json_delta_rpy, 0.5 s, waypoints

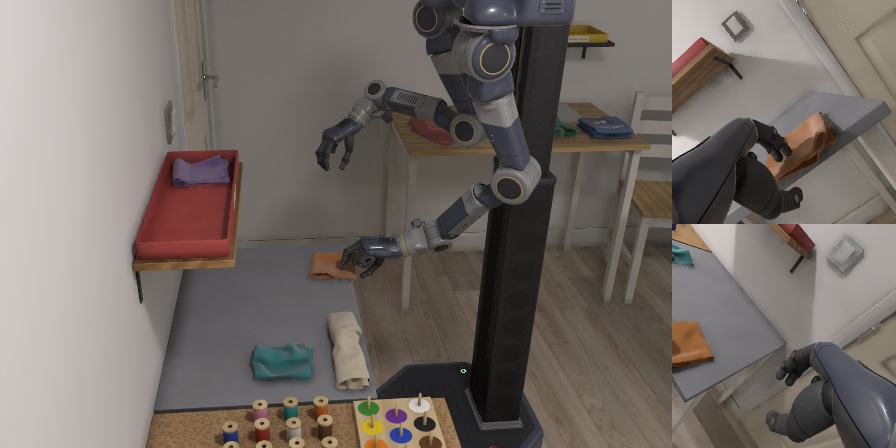R 345 -243 203, 19 8 -98, 89 41 20, 39, tips 15 20 124, 24 74 125, 6 74 125, -10 41 66, -22 39 59. L 311 11 8, 56 -6 -83, -82 9 -56, 41, tips 15 -19 124, 24 -74 126, 6 -74 126, -10 -40 66, -21 -39 60. Base. Camera 515 1616 942, -8 -89 -44, -100 9 0

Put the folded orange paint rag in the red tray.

{"right": {"position": {"x": 0.0, "y": 0.0, "z": 0.1}, "thumb": {"thumb_x": 0.2, "thumb_y": 0.1, "thumb_z": 0.0}, "index": {"index_x": 0.0, "index_y": 0.1, "index_z": 0.0}, "middle": {"middle_x": 0.0, "middle_y": -0.4, "middle_z": -0.1}, "ring": {"ring_x": 0.0, "ring_y": 0.1, "ring_z": -0.3}, "little": {"little_x": 0.2, "little_y": 0.0, "little_z": 0.0}}, "left": {"position": {"x": -1.2, "y": 0.3, "z": -1.2}, "rotation": {"roll": 0.0, "pitch": 0.1, "yaw": 0.0}, "grip": 0.36, "thumb": {"thumb_x": 0.1, "thumb_y": -3.5, "thumb_z": -0.2}, "index": {"index_x": 0.0, "index_y": 3.5, "index_z": 0.0}, "middle": {"middle_x": 0.0, "middle_y": 3.5, "middle_z": -0.2}, "ring": {"ring_x": 0.0, "ring_y": 0.0, "ring_z": -0.4}, "little": {"little_x": -0.2, "little_y": 0.0, "little_z": -0.1}}, "base": {"forward": 0.0, "left": -0.1, "turn_left": 0.0}}
